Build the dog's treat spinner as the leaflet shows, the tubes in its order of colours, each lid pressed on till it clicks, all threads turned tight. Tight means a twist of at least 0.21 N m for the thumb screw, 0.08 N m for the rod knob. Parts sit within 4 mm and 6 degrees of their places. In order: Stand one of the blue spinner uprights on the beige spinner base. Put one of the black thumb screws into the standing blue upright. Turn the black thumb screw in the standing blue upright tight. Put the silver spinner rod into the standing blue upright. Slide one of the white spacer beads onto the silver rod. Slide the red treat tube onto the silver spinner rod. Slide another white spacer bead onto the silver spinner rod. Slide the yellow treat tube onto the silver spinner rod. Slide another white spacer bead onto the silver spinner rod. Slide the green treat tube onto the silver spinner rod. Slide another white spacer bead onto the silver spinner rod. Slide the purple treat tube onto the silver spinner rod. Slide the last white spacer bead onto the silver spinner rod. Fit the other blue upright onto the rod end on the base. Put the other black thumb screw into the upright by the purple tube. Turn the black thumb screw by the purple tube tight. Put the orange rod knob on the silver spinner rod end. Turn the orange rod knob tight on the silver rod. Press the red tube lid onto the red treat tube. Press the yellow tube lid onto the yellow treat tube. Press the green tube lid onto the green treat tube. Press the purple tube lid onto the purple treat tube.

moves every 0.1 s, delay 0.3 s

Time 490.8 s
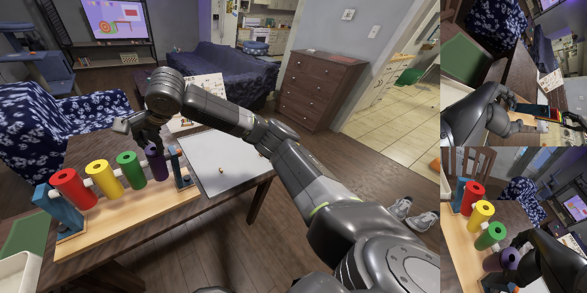C541 R453581341505600505414502550044t515516624i523575625m507575625r489543556l478542551e543566337 L346595267587500549540443428034t515478624i523428626m506428625r490460566l479461559e377579179 E471536

R502487500498500502500
R502490500498500502500t502533491
Rt502534490i498483496m500482494
hold
Rt503535490
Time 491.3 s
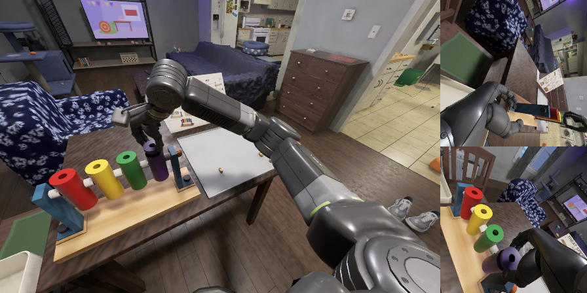C541 R453577341503600503413501550044t515516624i523575625m506575625r489543556l478542551e543565337 L346595267587500549540443428034t515478624i523428626m506428625r490460566l479461559e377579179 E471536

hold
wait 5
R501505499
R501510498
R502513499
R502511499500500501500
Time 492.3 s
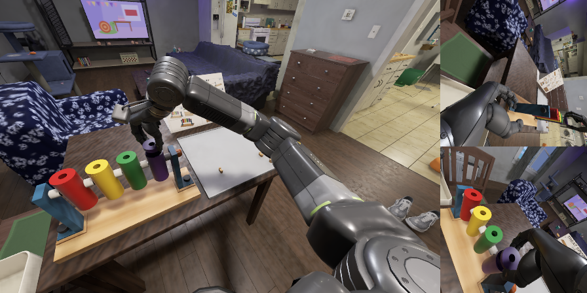C541 R453577341502600502413501550044t515516624i523575625m507575625r489543556l478542551e543565337 L347595267587500549540443428034t515478624i523428626m506428625r490460566l479461559e377579179 E471536

R502509499
R501507499
R501507500
R502509499
R502511499t503536489i499482496
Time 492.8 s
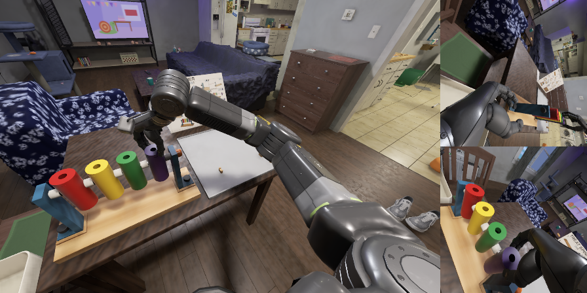C541 R453582341501600502414500550044t515516624i523575625m507575625r489543556l478542551e545569337 L346595267587500549540443428034t515478624i523428626m506428625r490460566l479461559e377579179 E471536

R502513499t503537489m499481494
Rt503538488
Ri498481495
R502508499
R502505499
